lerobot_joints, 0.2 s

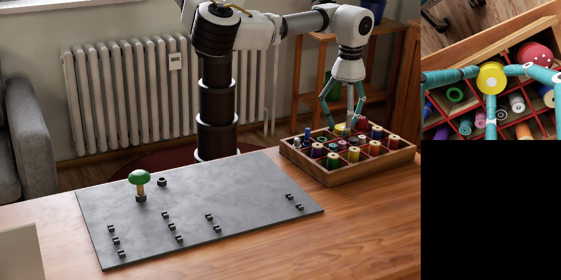R joints 73 9 -94 104 71 -88 66, 459 121 892, 0 0 -100, 86 50 0, 38, tips 0 -24 199, 22 13 199, -23 14 199. Torso joints 439. Base. Camera 1405 -830 1534, -77 44 -46, 50 87 -1
{"j1.pos": 72.7, "j2.pos": 9.2, "j3.pos": -94.4, "j4.pos": 104.3, "j5.pos": 70.6, "j6.pos": -87.9, "j7.pos": 65.9, "grip.pos": 22, "thumb_x.pos": 0.0, "thumb_y.pos": -24.1, "thumb_z.pos": 198.9, "index_x.pos": 22.0, "index_y.pos": 13.3, "index_z.pos": 199.0, "middle_x.pos": -23.2, "middle_y.pos": 14.0, "middle_z.pos": 199.3, "t1.pos": 439.4, "forward.pos": 0.0, "left.pos": 0.0, "turn_left.pos": 0.0}

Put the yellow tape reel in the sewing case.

{"j1.pos": 72.7, "j2.pos": 9.3, "j3.pos": -94.5, "j4.pos": 104.3, "j5.pos": 70.5, "j6.pos": -87.9, "j7.pos": 65.9, "grip.pos": 14, "thumb_x.pos": 0.0, "thumb_y.pos": -20.1, "thumb_z.pos": 197.9, "index_x.pos": 14.5, "index_y.pos": 9.8, "index_z.pos": 197.0, "middle_x.pos": -15.7, "middle_y.pos": 10.5, "middle_z.pos": 197.2, "t1.pos": 439.4, "forward.pos": 0.0, "left.pos": -0.2, "turn_left.pos": 0.0}
